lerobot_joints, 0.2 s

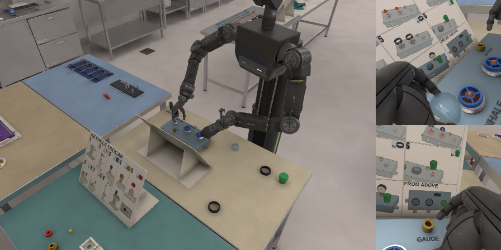R joints 8 58 -49 104 8 -28 92, 439 -242 115, 12 45 -88, 97 -25 0, 32, tips 13 8 104, 13 70 105, 5 37 62, -8 34 55, -18 33 50. L joints 10 21 -55 100 9 -46 55, 385 -45 107, -11 -42 -90, -97 24 0, 26, tips 13 -11 105, 13 -64 105, 6 -37 57, -8 -34 51, -18 -34 46. Torso joints 923. Base. Camera 1136 841 1154, -44 -63 -64, -81 59 -2
{"right_j1.pos": 7.5, "right_j2.pos": 58.0, "right_j3.pos": -49.4, "right_j4.pos": 103.9, "right_j5.pos": 8.4, "right_j6.pos": -28.0, "right_j7.pos": 91.7, "right_grip.pos": 40, "right_thumb_x.pos": 13.1, "right_thumb_y.pos": 8.5, "right_thumb_z.pos": 104.3, "right_index_x.pos": 12.6, "right_index_y.pos": 70.0, "right_index_z.pos": 105.4, "right_middle_x.pos": 5.4, "right_middle_y.pos": 36.8, "right_middle_z.pos": 62.0, "right_ring_x.pos": -8.1, "right_ring_y.pos": 34.2, "right_ring_z.pos": 55.2, "right_little_x.pos": -18.3, "right_little_y.pos": 32.6, "right_little_z.pos": 49.7, "left_j1.pos": 9.8, "left_j2.pos": 20.8, "left_j3.pos": -55.3, "left_j4.pos": 100.4, "left_j5.pos": 9.2, "left_j6.pos": -45.9, "left_j7.pos": 54.5, "left_grip.pos": 33, "left_thumb_x.pos": 12.7, "left_thumb_y.pos": -11.4, "left_thumb_z.pos": 104.6, "left_index_x.pos": 12.8, "left_index_y.pos": -63.7, "left_index_z.pos": 105.3, "left_middle_x.pos": 5.6, "left_middle_y.pos": -37.0, "left_middle_z.pos": 57.5, "left_ring_x.pos": -8.2, "left_ring_y.pos": -34.4, "left_ring_z.pos": 51.2, "left_little_x.pos": -18.1, "left_little_y.pos": -33.9, "left_little_z.pos": 45.9, "t1.pos": 922.6, "forward.pos": 0.0, "left.pos": 0.0, "turn_left.pos": 0.0}

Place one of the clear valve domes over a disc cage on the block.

{"right_j1.pos": 7.4, "right_j2.pos": 58.0, "right_j3.pos": -49.4, "right_j4.pos": 103.9, "right_j5.pos": 8.4, "right_j6.pos": -28.0, "right_j7.pos": 91.7, "right_grip.pos": 40, "right_thumb_x.pos": 13.1, "right_thumb_y.pos": 8.1, "right_thumb_z.pos": 104.4, "right_index_x.pos": 12.6, "right_index_y.pos": 70.6, "right_index_z.pos": 105.4, "right_middle_x.pos": 5.4, "right_middle_y.pos": 36.8, "right_middle_z.pos": 62.1, "right_ring_x.pos": -8.2, "right_ring_y.pos": 34.2, "right_ring_z.pos": 55.3, "right_little_x.pos": -18.1, "right_little_y.pos": 32.9, "right_little_z.pos": 49.2, "left_j1.pos": 13.3, "left_j2.pos": 14.0, "left_j3.pos": -57.5, "left_j4.pos": 94.6, "left_j5.pos": 9.3, "left_j6.pos": -46.7, "left_j7.pos": 52.6, "left_grip.pos": 14, "left_thumb_x.pos": 13.1, "left_thumb_y.pos": -16.9, "left_thumb_z.pos": 104.0, "left_index_x.pos": 13.3, "left_index_y.pos": -58.7, "left_index_z.pos": 104.7, "left_middle_x.pos": 5.6, "left_middle_y.pos": -37.0, "left_middle_z.pos": 58.3, "left_ring_x.pos": -8.3, "left_ring_y.pos": -33.6, "left_ring_z.pos": 51.9, "left_little_x.pos": -17.8, "left_little_y.pos": -33.4, "left_little_z.pos": 46.2, "t1.pos": 922.6, "forward.pos": 0.0, "left.pos": -0.1, "turn_left.pos": 0.0}
